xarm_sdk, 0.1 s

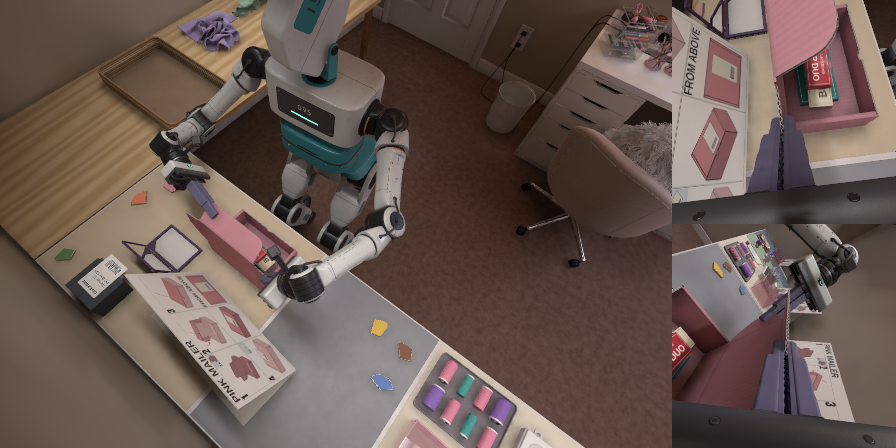R 533 -31 245, 32 94 -15, 59 -7 81, 2. L 591 175 174, -5 -56 -83, -99 10 -1, 2. Base. Camera 813 474 1132, -43 -21 -88, -53 85 6
right.set_servo_cartesian([533.2, -31.2, 245.1, 100.6, -34.9, 155.3])
right.set_gripper_position(15)
left.set_servo_cartesian([591.2, 175.1, 174.4, -179.2, -34.1, -96.4])
left.set_gripper_position(13)
base.move(0.0, 0.0, 0.0)

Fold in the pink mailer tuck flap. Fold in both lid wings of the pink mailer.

right.set_servo_cartesian([530.4, -30.9, 238.6, 97.4, -26.0, 157.2])
right.set_gripper_position(0)
left.set_servo_cartesian([590.7, 175.5, 174.3, -179.7, -33.9, -96.2])
left.set_gripper_position(0)
base.move(0.1, 0.0, 0.0)
